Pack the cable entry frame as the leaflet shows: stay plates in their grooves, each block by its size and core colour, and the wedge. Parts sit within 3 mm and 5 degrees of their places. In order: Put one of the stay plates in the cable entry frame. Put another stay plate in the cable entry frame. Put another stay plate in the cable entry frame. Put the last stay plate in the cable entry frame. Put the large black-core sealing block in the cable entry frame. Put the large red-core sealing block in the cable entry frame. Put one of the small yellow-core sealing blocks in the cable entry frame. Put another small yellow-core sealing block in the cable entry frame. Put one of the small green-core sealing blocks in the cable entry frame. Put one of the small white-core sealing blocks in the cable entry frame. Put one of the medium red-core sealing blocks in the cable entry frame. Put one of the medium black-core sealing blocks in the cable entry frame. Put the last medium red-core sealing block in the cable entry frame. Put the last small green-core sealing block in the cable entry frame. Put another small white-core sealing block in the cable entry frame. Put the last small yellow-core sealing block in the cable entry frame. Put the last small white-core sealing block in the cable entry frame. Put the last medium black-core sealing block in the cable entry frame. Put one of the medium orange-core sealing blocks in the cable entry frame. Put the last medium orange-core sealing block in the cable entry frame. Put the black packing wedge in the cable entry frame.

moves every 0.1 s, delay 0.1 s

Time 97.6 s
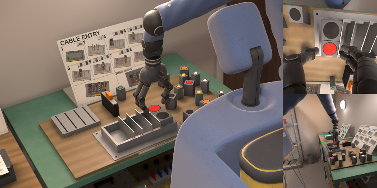C532 R498746635498600500415498447063t500456676i515542678m485542678e602618636

R511491516500485501500t500512500i500488500m500488500
R513496519499482501500t500503500i500498500m500497500
R513499520500481500500t500511497i500492498m500492498e512499499
R513499521501481500500t500502500i500498500m500498500e510497498
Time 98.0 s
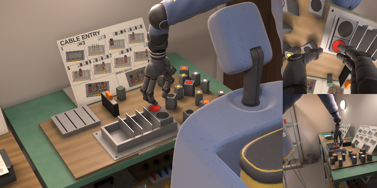C532 R504744645497600498434497425037t500471675i515530677m485530677e608617636

R513498520500481501500t500509498i500492499m500492499e511498498
R513498519500481501500t500498502i500500501m500500501
R513498520501481501500e512505502
R513498521500481501500e515515507
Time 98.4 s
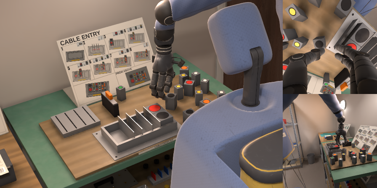C532 R509744653496600497456496410035t500471677i515528678m485528678e613616635

R514499521500481500500t500498500e513514507
R514499520500481500500e509508503
R512498519501481501500e511512505
R512498519501481501500e511514506
